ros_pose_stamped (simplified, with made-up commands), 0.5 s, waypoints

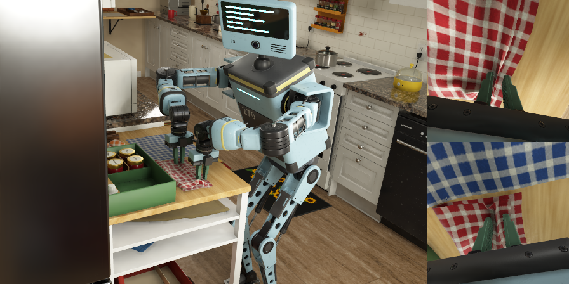R 453 -54 15, 0 7 -100, -100 1 0, 20. L 441 120 15, -1 -7 -100, -100 2 1, 18. Base. Camera 1272 1506 848, -49 -78 -39, -86 51 6
right_pose: {position: {x: 0.4533, y: -0.0545, z: 0.0148}, orientation: {x: -0.704, y: 0.709, z: 0.026, w: 0.026}}
right_gripper: {position: 0.0196}
left_pose: {position: {x: 0.4408, y: 0.1195, z: 0.0147}, orientation: {x: 0.699, y: -0.715, z: 0.023, w: 0.028}}
left_gripper: {position: 0.0176}
base: {forward: 0.0000, left: 0.0000, turn_left: 0.000}

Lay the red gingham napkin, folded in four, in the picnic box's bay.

right_pose: {position: {x: 0.4453, y: -0.0548, z: 0.0156}, orientation: {x: -0.704, y: 0.709, z: 0.025, w: 0.026}}
right_gripper: {position: 0.0336}
left_pose: {position: {x: 0.4356, y: 0.1195, z: 0.0147}, orientation: {x: 0.701, y: -0.712, z: 0.023, w: 0.028}}
left_gripper: {position: 0.0276}
base: {forward: 0.0000, left: 0.0001, turn_left: 0.000}
